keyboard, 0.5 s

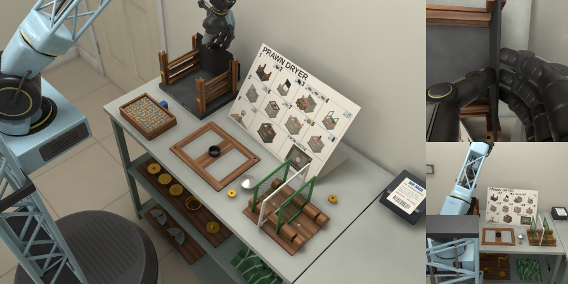R 6 878 1298, -10 96 27, 75 -10 65, 0, tips 0 -12 175, 30 9 177, 0 9 177, -30 9 178. Camera 1066, 0 74 67, 100 0 0

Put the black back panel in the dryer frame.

> d1 f20 w1 thumb 0 -24 12 index 0 13 6 middle 0 15 7 ring 0 16 7
